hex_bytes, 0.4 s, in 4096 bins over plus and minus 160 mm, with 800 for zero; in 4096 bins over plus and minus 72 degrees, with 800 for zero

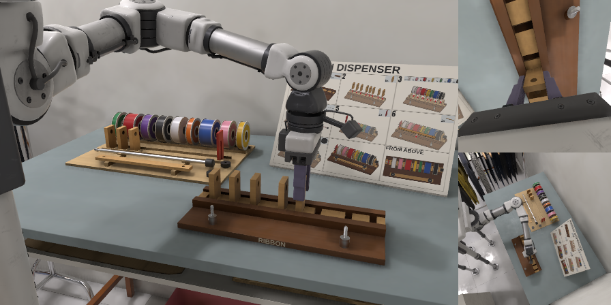R 133 314 672, -1 100 1, -35 1 -94, 35. Base. Camera 383, -1 33 94, 100 2 0

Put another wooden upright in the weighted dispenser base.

7FE802873800800800BB4800800800
